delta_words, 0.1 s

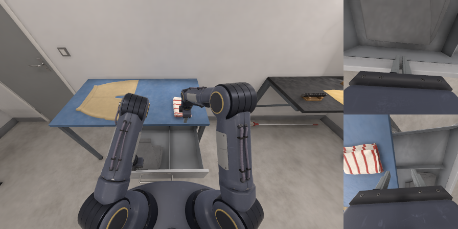R 91 608 513, 0 99 14, 1 14 -99, 59. L -231 814 243, 0 100 0, 100 0 1, 6. Base. Camera 961, 0 75 66, 100 0 0

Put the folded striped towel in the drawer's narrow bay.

R down 10 away 12 tipaway 0 L left 2 up 8 away 9 open 2 B500500500
